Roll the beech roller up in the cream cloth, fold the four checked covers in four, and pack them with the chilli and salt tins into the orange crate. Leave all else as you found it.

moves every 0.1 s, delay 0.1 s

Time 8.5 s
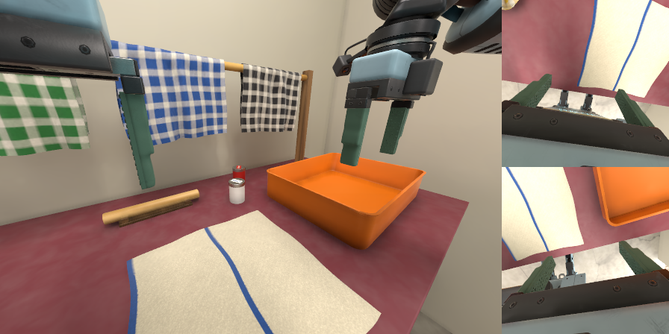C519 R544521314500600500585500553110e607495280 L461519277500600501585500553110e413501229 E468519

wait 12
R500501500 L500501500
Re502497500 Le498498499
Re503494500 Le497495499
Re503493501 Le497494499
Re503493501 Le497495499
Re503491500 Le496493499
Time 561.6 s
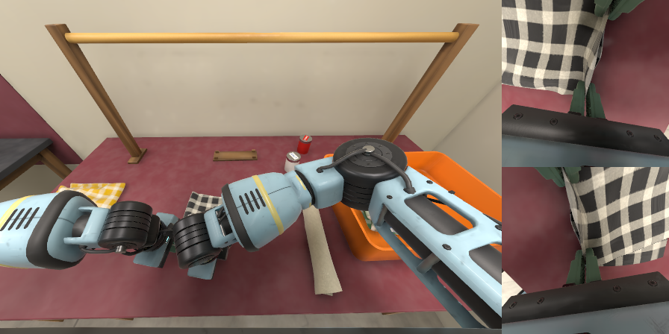C545 R472630291497598520517480597005e545556298 L444630296507598518484519403005e367560266 E500545

R501483504497501500500 L500483504497501501500e502488505
R501480505497501500500 L500479505497501501500e502485505
R501478506497501500500 L500476506497501501500
R500478505497501500500 L500477506497501501500
R500483504 L500482505498500500500
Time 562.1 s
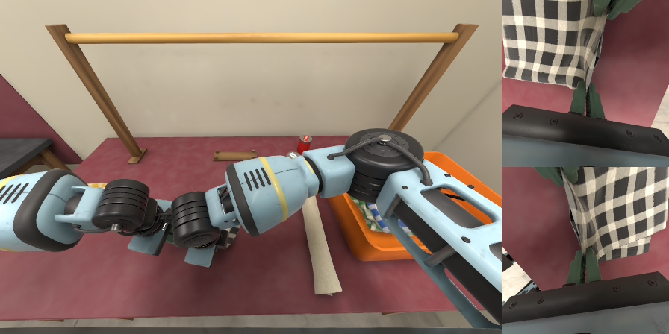C545 R472619294497599515518486597005e548551299 L444619298506599512482513402005e368554268 E500545

R500488503499500500500 L500488503498500500500
R500494501499500500500 L500494501
hold
R501500500
hold
R500500500
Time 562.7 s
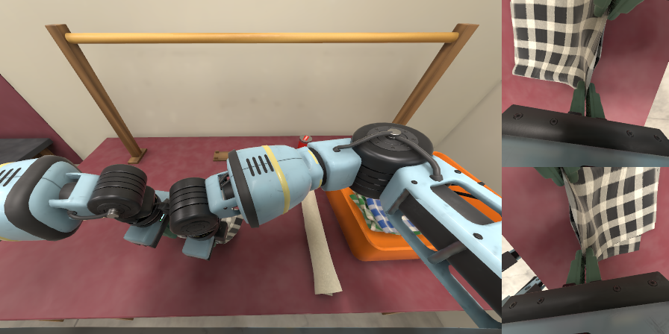C545 R472616294497599514518487597005e549550299 L444616299506599511482512402005e369553269 E500545

hold
R500503499 L499503499501500500500
R500508497501500500500e498500500 L499508497502500500500
R500513495503500500500 L500512495502500499500
R500515494504500499500 L500516494503500499500
R500517493504500499500 L499517494504500499500
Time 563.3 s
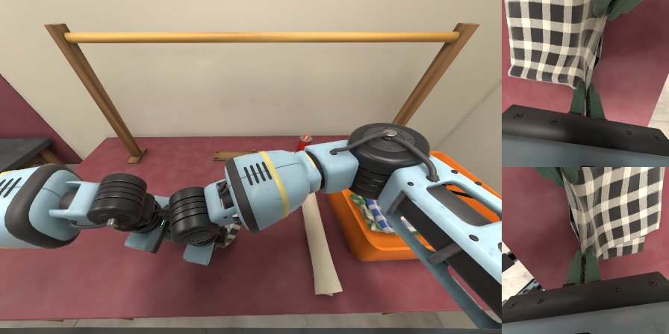C545 R472620293497598517518484597005e548550299 L444619298507599513482515403005e368554268 E500545

R500516493504500499500 L499516493504500499500
R500514494504500499500 L500514494504500499500e498505496
R500512495503500499500 L499513494504500500500
R500510496503500500500 L499509495503500500500
R499507497 L499506497502500500500
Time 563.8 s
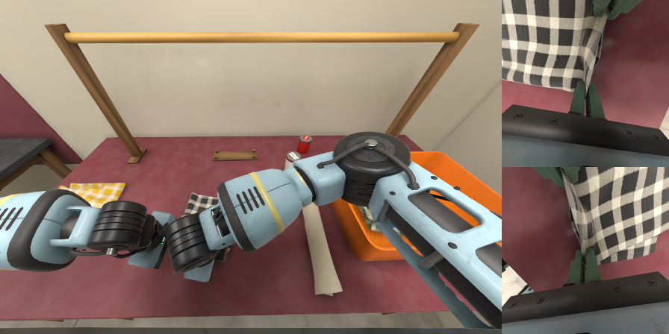C545 R472627290499597524518477596005e544554298 L444627294508598521482522404005e367558265 E500545

R500505498501500500521 L499504498502500500521
R500503498 L499503498
R500501496 L499502497499500500500
R499500495499500500500 L499500495498500500500
R498499493497500500500 L499499493497500500500
